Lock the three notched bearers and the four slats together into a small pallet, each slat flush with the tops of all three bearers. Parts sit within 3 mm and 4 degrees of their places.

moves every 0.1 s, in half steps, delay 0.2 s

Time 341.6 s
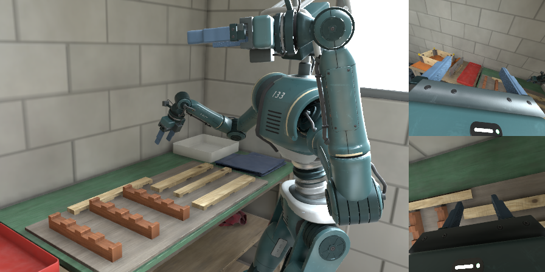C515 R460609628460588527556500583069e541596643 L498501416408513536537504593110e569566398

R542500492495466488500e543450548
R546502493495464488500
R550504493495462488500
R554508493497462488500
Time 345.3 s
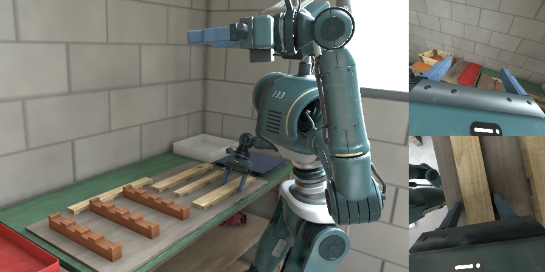C515 R535654611471587460420500560074e623599610 L498501416408513536537504593110e569566398

hold
hold
hold
hold
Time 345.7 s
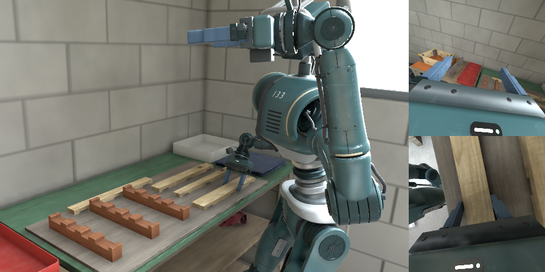C515 R535654612471587460420500560062e623599610 L498501416408513536537504593110e569566398

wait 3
R500480500
R498456500
R494428496e501492516
R487414489e491496524
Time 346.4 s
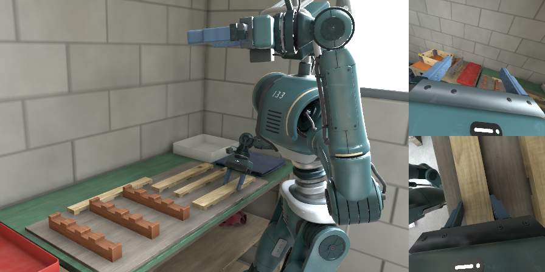C515 R535653612471587460420500560058e623599611 L498501416408513536537504593110e569566398

R462424470e468514534
R435444448e440536543
R417462435e415550543
R414470431e400552541
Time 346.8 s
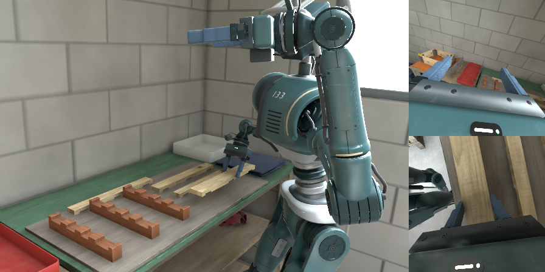C515 R532638609471587461420500560058e621599616 L498501416408512536537504593110e569566398

R414476429e388552532
R414480425e381548521
R414480425e375544509
R416482423e376538493
